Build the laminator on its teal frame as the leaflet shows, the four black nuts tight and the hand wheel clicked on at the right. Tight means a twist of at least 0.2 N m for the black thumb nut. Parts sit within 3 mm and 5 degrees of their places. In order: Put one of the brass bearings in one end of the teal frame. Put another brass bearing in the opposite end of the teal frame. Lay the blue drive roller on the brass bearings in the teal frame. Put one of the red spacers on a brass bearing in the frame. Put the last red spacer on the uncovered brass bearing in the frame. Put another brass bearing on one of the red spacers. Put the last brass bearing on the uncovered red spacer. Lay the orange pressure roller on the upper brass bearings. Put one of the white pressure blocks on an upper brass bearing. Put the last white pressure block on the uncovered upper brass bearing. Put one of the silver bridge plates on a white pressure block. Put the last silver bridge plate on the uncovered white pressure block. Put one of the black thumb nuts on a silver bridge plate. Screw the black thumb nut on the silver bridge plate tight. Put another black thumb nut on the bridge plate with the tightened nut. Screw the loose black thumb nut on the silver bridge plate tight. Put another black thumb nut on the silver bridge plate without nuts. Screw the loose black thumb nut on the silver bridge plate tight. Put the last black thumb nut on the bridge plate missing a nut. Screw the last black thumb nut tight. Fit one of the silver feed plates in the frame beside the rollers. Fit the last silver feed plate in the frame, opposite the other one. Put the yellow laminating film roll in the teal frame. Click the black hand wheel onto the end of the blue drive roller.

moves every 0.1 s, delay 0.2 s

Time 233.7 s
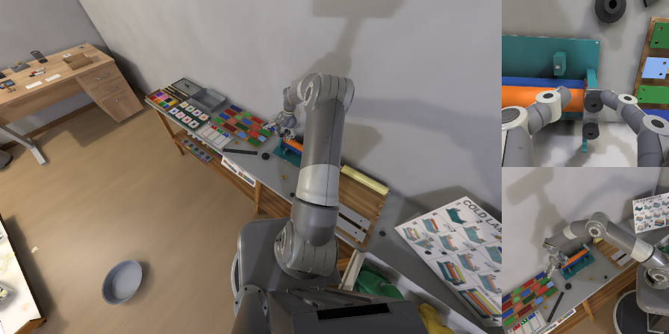C557 R556691433500600501423499563039t500470676i530624657m500533680r470625657e555569349

R480500511
R477499492m500499500
R488499479
R505500477
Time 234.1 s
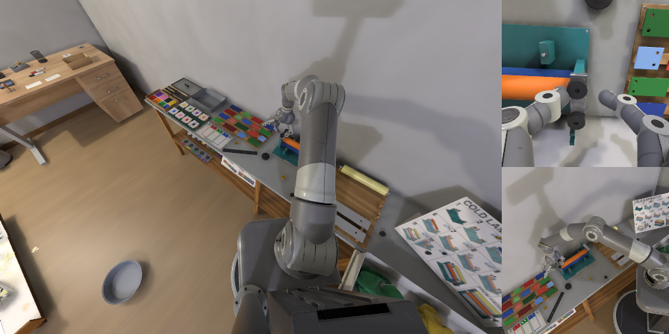C557 R552692436501600500423500564037t500466677i530624657m500527678r470625657e552572351

R520500489
R523500508
R511500521
R494501523m500494498
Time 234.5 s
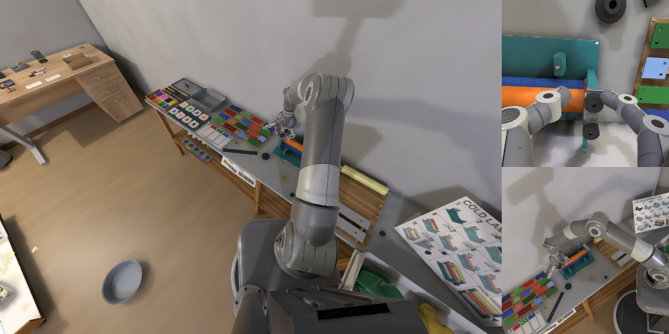C557 R556691433500600501423499563039t500470676i530624657m500533679r470625657e555569350

R480500510
R477499491m500499500
R488499480
R505499478
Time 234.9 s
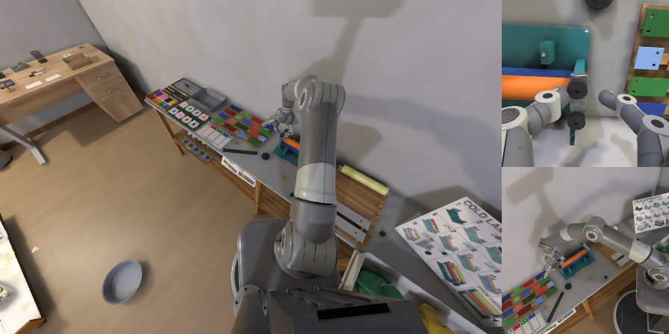C557 R552692436501600500423500564037t500467677i530624657m500527678r470625657e552572351

R520500489
R523500507
R511500520
R494501523m500494498
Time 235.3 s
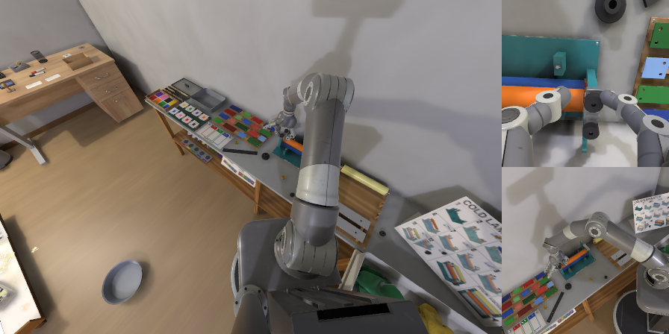C557 R556691433500600501423499563039t500470676i530624657m500532679r470625657e555569350

R480501511
R477500492m500499500
R488499480
R505499478
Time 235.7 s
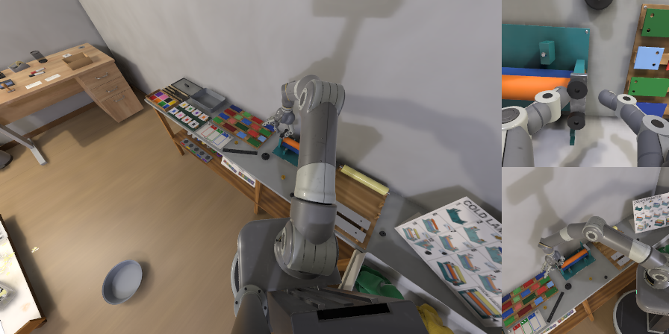C557 R552692436501600500423500564037t500467677i530624657m500527678r470625657e552572351

R520500489
R523500507
R511500520
R494501523
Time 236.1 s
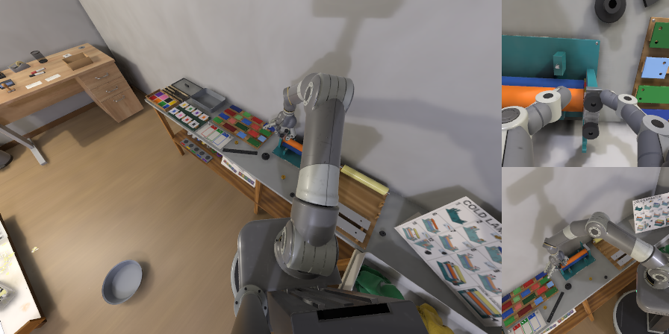C557 R556691433500600501423499563039t500470676i530624657m500532679r470625657e555569350

R484500516m500496499
R489499507m500499499
R497500501
hold
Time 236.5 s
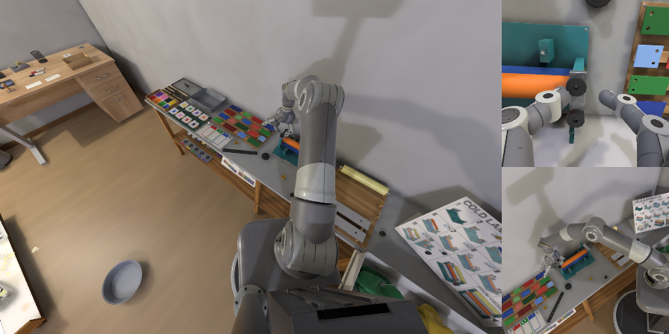C557 R554691439500600500423500564036t500468676i530624657m500527678r470625657e553575353

Rm500501500
R495500495t500503499
R487500485t500504499
R490500477
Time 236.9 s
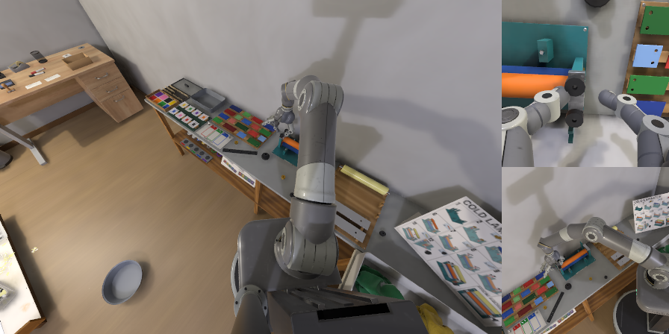C557 R553691439501600501423500564036t500468676i530624657m500527678r470625657e552574352

R504499477t500506499
R519499489
R524500507t500501500
R511501520t500499500m500499500
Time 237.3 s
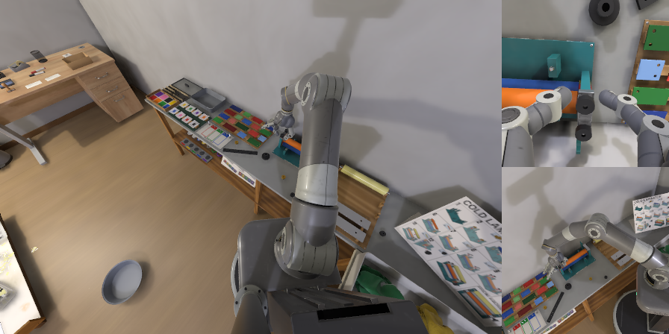C557 R555691431500600501423500564034t500472676i530624657m500529678r470625657e554567349

R493501523m500494499
R480500511
R478500492t500499500m500499500
R488500479
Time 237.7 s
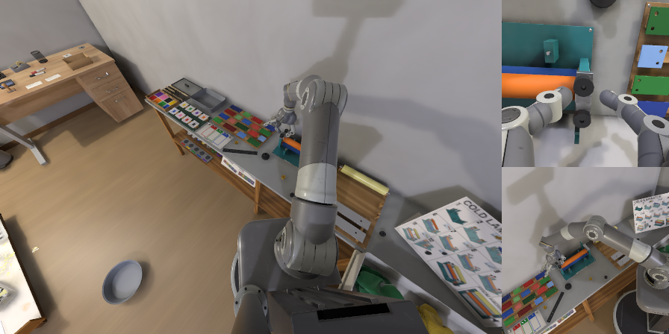C557 R554692438500600500423500564035t500469676i530624657m500528678r470625657e552574352

R504500477
R519499489
R523500507
R511500520
